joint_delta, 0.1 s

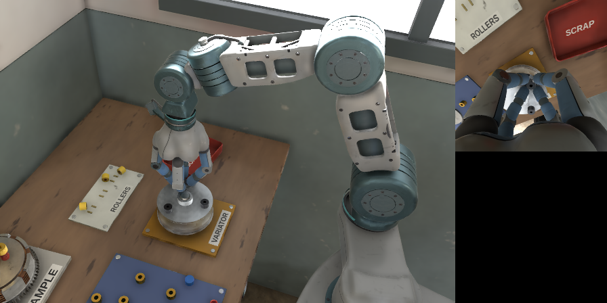R joints 65 -81 19 99 0 62 168, 503 -48 89, 0 0 -100, -89 -46 0, 18, tips 0 -18 158, 19 0 158, 0 18 158, -19 0 158. Torso joints 485. Camera 130 449 764, 34 -64 -69, -86 -52 5

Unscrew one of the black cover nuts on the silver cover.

R500500501501500498470495t500502499i498500500m500498499r502500499
